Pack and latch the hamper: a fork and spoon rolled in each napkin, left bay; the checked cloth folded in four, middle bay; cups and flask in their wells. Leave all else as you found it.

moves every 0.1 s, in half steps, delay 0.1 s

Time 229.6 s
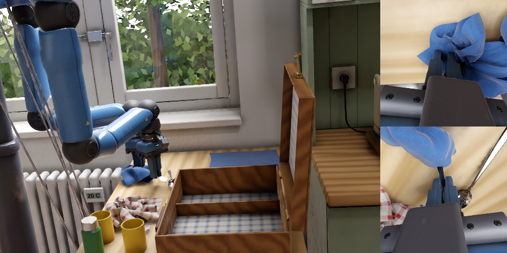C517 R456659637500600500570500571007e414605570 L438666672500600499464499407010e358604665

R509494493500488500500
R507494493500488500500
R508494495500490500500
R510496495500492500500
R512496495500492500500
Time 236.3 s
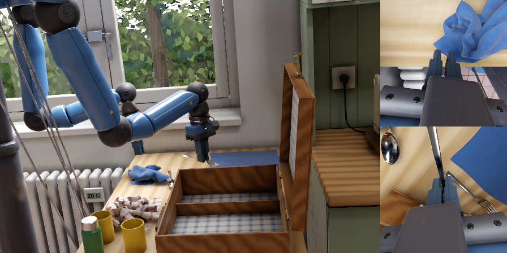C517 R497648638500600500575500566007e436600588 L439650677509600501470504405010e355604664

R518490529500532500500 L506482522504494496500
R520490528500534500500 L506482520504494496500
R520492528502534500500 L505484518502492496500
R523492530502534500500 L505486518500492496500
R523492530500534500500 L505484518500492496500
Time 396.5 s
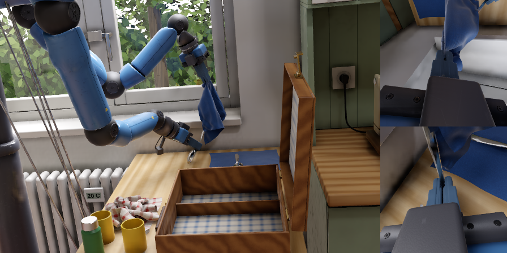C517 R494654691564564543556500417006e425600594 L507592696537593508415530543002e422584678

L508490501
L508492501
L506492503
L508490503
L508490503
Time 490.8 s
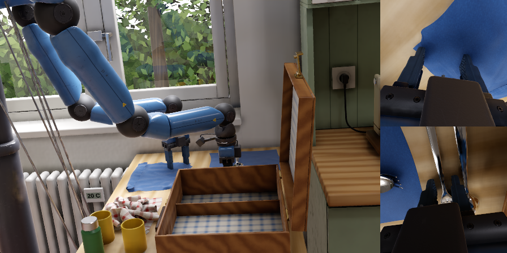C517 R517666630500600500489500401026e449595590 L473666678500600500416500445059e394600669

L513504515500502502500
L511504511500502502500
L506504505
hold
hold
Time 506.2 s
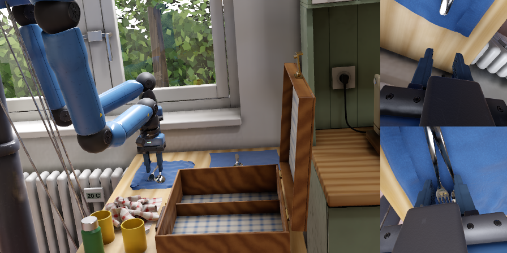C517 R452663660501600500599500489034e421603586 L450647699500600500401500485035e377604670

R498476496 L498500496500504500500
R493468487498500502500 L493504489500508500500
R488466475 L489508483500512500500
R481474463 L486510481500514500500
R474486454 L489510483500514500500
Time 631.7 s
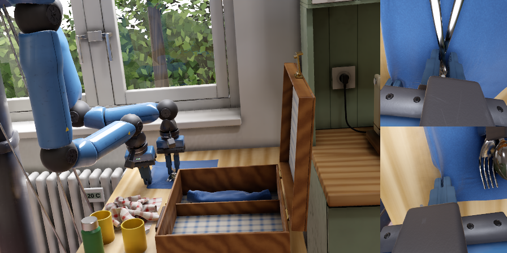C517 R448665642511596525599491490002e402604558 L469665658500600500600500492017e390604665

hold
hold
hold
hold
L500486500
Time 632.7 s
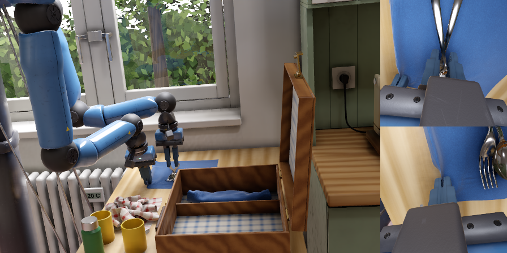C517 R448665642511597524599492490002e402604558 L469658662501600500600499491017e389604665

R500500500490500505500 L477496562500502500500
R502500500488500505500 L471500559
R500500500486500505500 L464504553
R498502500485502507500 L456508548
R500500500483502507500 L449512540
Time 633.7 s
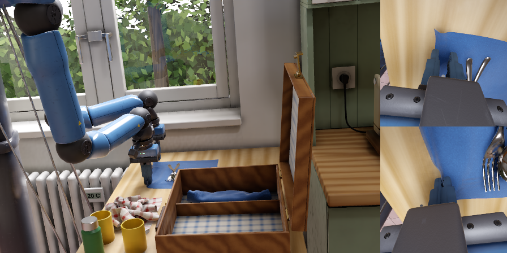C517 R448666642500600500599500489002e410604571 L451661685501600500599499489017e373604664

hold
hold
L498500500500500500517
hold
hold
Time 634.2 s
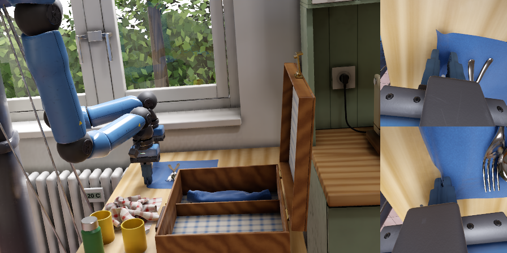C517 R448666642500600500599500490002e410604572 L450662685501600500599499489019e373604664

hold
hold
L500504500
L498508500
L496512500
L494516500500500502500
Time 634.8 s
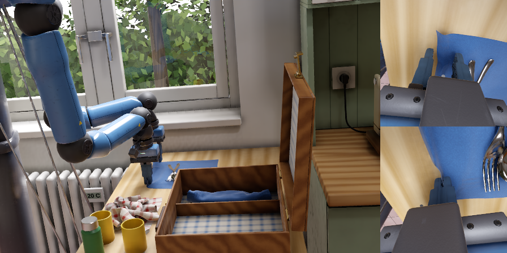C517 R448666642500600500599500490002e410604571 L450663685501600500599499489034e373604664

L494514500
L498510500
hold
hold
hold
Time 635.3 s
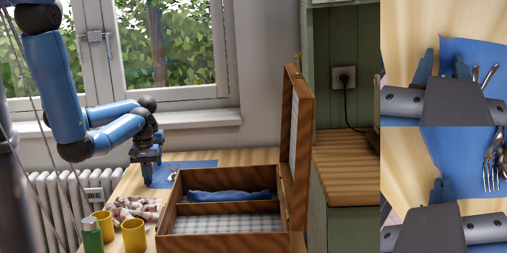C517 R448666642500600500599500490002e410604571 L449666685500600500599500489034e372604664

L500500500
L500502500
hold
L500502500
L500502500
L498502500
L500502500
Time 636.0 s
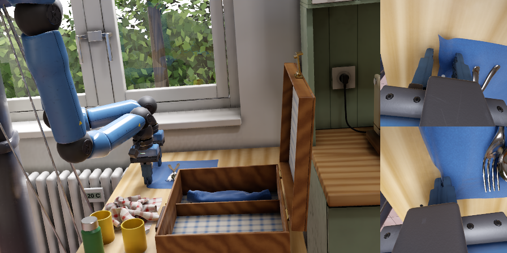C517 R448666642500600500599500490002e410604571 L449667685500600500599500489034e372604664

L500502500
hold
hold
L500504500500500500497
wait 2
L498504500500500502497
hold
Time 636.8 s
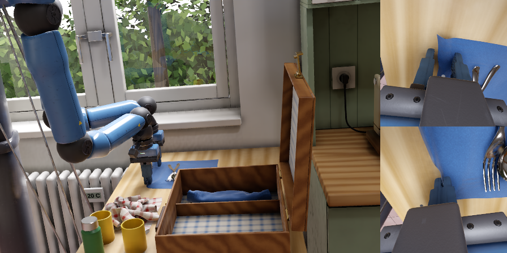C517 R448666642500600500599500490002e410604571 L450667685500600500599500489031e372604664

L498504500500500502497
hold
L498504500500500500497
hold
L498504500500500502497
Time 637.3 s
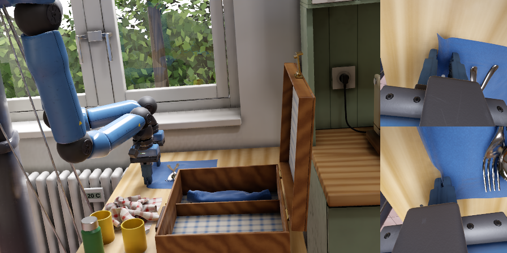C517 R448666642500600500599500490002e410604571 L450667685500600500599500489023e372604664

hold
L498504500500500502497
hold
L496504500500500500497
hold
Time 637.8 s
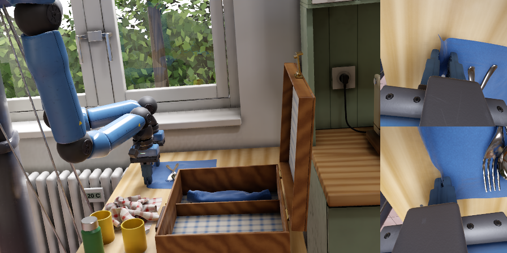C517 R448666642500600500599500490002e410604571 L450667685500600500599500489017e373604664

L498506500500500502497
hold
L498504500500500500497
hold
L498504500500500502497
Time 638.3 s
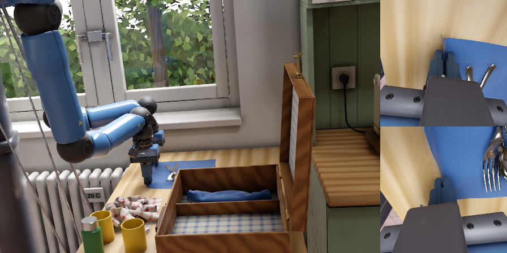C517 R448666642500600500599500490002e410604571 L450667685500600500599500489008e372604664

L498506500
hold
L498504500
hold
hold
L500506500
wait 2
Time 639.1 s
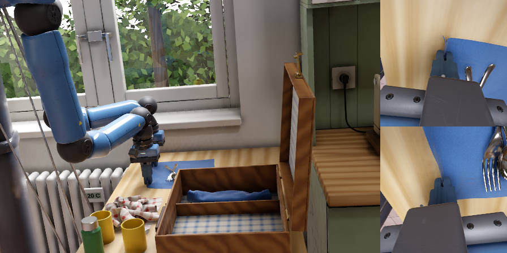C517 R448666642500600500599500490002e410604572 L450667685500600500599500489002e373604664

L500504500
hold
hold
L502506500
hold
L502504500
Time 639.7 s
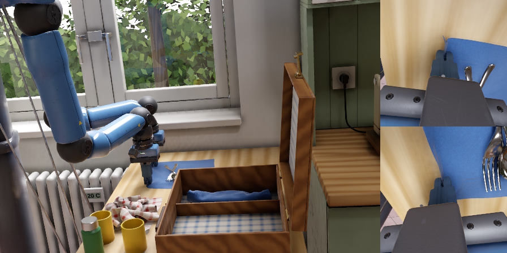C517 R448666642500600500599500490002e410604571 L450667685500600500599500489002e373604664

hold
hold
hold
L502506500
hold
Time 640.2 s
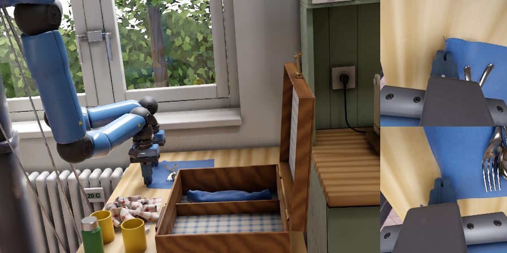C517 R448666642500600500599500490002e410604571 L450667685500600500599500489002e373604664

L502504500
hold
hold
hold
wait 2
L502504500
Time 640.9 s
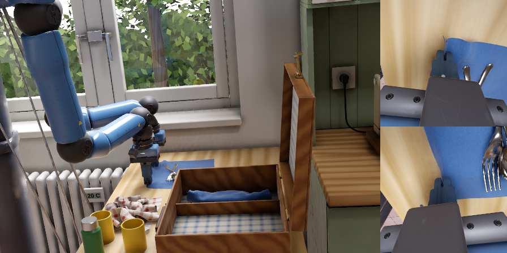C517 R448666642500600500599500490002e410604571 L451667685500600500599500489002e374604664

hold
L500506500
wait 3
R502498500 L500504500
R502496500500500502500 L500500500500500502500
R504492500500500504500 L500492500500500504500
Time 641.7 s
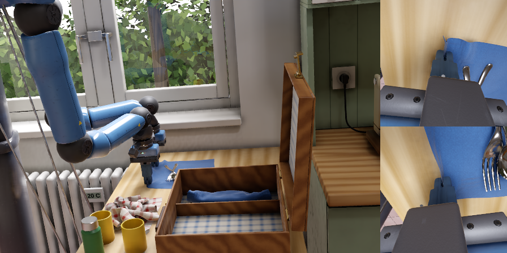C517 R448665642500600500599500490002e410604571 L451667685500600500599500489002e374604664

R508484499501500508500 L502482500500500506500
R510478499501500508500 L508474499501500508500
R510476499500500506500 L510472499501500508500
R512478499500500506500 L512474497500500506500
R514478499499500506500 L516476499500500506500
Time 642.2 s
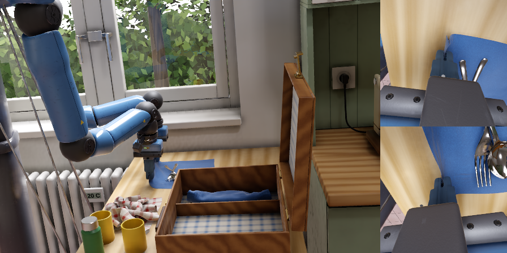C517 R450661641494600501599506490002e411603573 L452661685493600500599507489002e378604666

R516478499500500506500 L516478499500500506500
R518482499500500506500 L518480499500500506500
R520484498500500506500 L520482496500500506500
R520484498500500506500 L524482498500500506500
R522486496500500504500 L524484498500500506500
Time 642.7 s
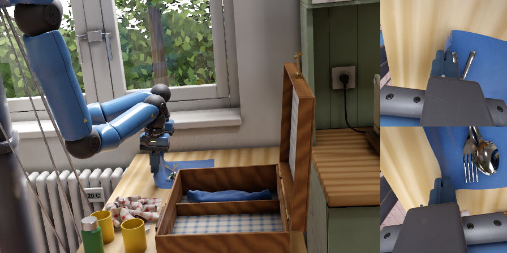C517 R455655641488599502599512490002e415603576 L457655684488599501599512489002e386604667

R524488496500500504500 L524488498500500504500
R522490498500500506500 L524490498500500504500
R522494498 L526492498500500506500
R524496498500500504500 L528494498
R524498496500500506500 L528498496500500504500
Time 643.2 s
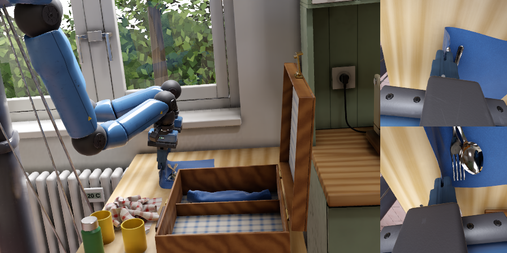C517 R461653640484599502598516490002e419602578 L465653683483599501598517490002e395603669

R524500496 L526502496500500504500
R524504498500500504500 L526506498500500504500
R522506498500500504500 L526508498500500504500
R522506498500500504500 L526508498500500504500
R522506498 L526510498
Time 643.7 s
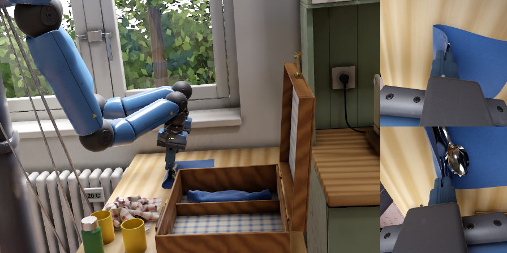C517 R468654640479598502597521490002e423600581 L472654683479598502597521490002e404601670

R522508496500502502500 L524512498500500502500
R522508496500500502500 L522514496500500502500
R520510498500500502500 L524516496500500502500
R518512499500500502500 L522518498500500502500
R518512499500500502500 L520518498
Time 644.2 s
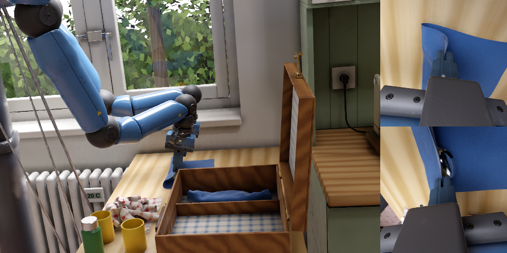C517 R474656639477597503597523489002e428598583 L478658682477597502597523490002e412598670

R516512499 L516520499
R510510497 L512516499500500500500
R506506500 L508510499
hold
R502500500
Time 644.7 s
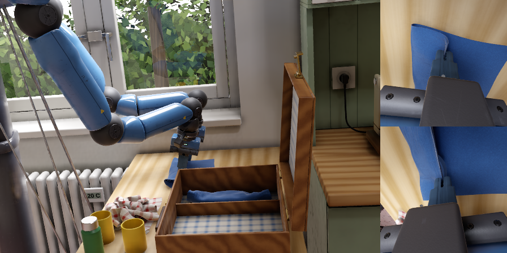C517 R477659639476597503597524490002e431597584 L482662681476597502597524490002e417596670

hold
hold
L500500500
hold
hold
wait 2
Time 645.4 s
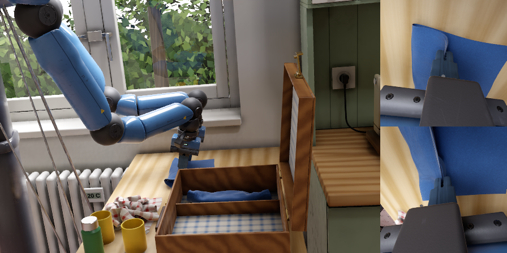C517 R477659639476597503597524490002e431597585 L482662681476597502597524490002e417596670

R498500500500500500510 L500500500500500500510
hold
hold
hold
hold
hold
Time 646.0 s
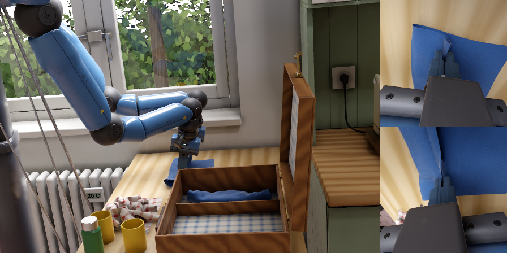C517 R477659639477597503597524490002e431597584 L482662681476597502597524490012e417596670

hold
hold
hold
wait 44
R504500498 L502500498
R508500497500500502500 L508502497502500502500
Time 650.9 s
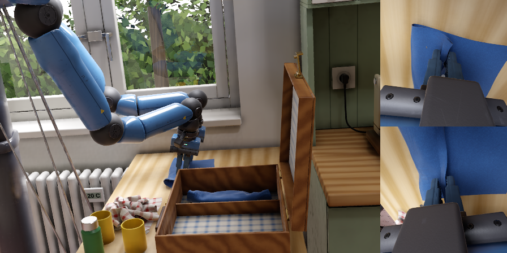C517 R477659639476597503597524490012e431597584 L482662681476597502597524490012e417595670

R514502499 L514502499
R518504499 L516502499
R518506499498500498500 L518506499500500498500
R518506499 L518508497
R516508497500500496500 L518506497500500496500
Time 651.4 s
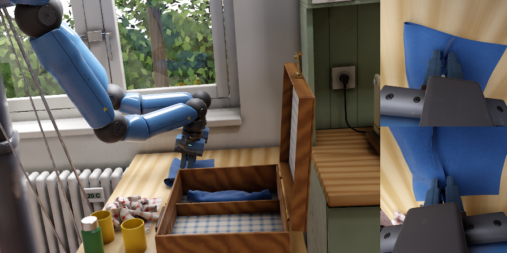C517 R481660638476597502596524489012e434596586 L485663681476597503596524490012e421593670

R516508495500500494500 L518504497500500494500
R518508495500500494500 L516504497500500494500
R520508496499500492500 L518500497499500492500
R518508497499500492500 L518498497499500492500
R516508499499500492500 L516498497499500492500
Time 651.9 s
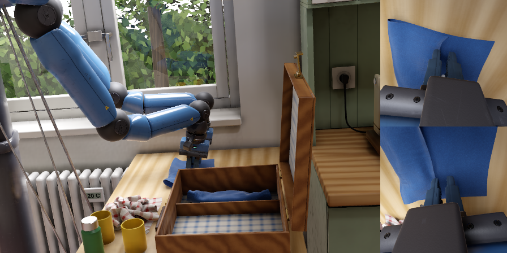C517 R486662637481598501598519489012e435595586 L490665680481598502598519490012e424592670

R514506499500500494500 L512496497500502494500
R510504497500500494500 L508496497500502494500
L506498500
hold
hold
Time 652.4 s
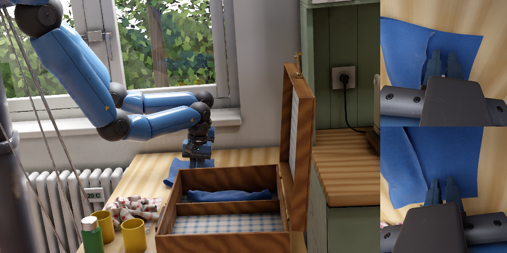C517 R489664636486599501598514489012e435595586 L494664679486599502598514489012e423592670

L498500500
R500498500500500500524 L500498500500498500524
R506492500500498498500 L504494498500498498500
R514488499500498494500 L510488497498500494500
R524484496501500490500 L520484496497500488500
R532486493501500486500 L530482496499498486500
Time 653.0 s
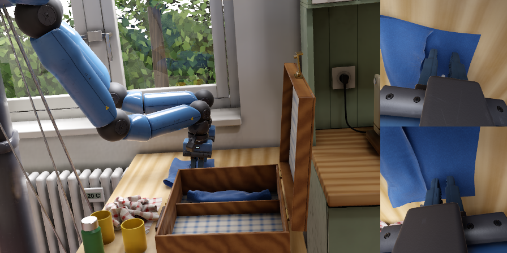C517 R490663637488599501599512490013e435595586 L495663679488599501599512490029e423592670

R536492493499500486500 L534490493499500486500
R536500495497500488500 L536500495499500488500
R530504498499500492500 L530506496499500492500
R520504498 L520504496
R508502497500500498500 L508502499
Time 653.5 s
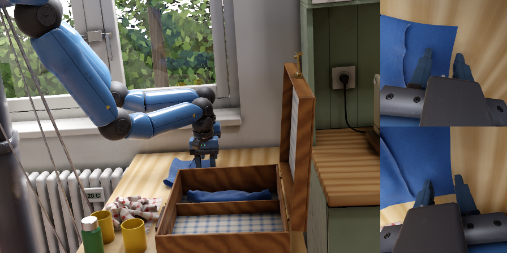C517 R499661635499600500599501490036e437594586 L503661678499600500599501490036e425591670

hold
hold
R498500500
hold
hold
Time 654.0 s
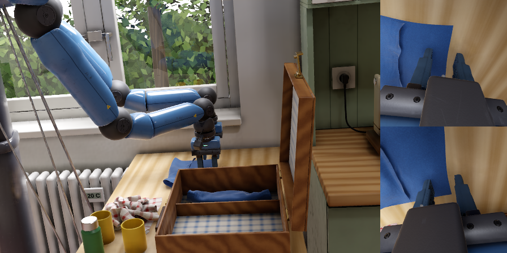C517 R500662635500600500599500490036e437594586 L504662678500600500599500490036e426591670

R500504500 L502504500
R500508500 L502508498
R500514500 L500512498500500498500
R500516500 L500516500
R500514500 L500516500
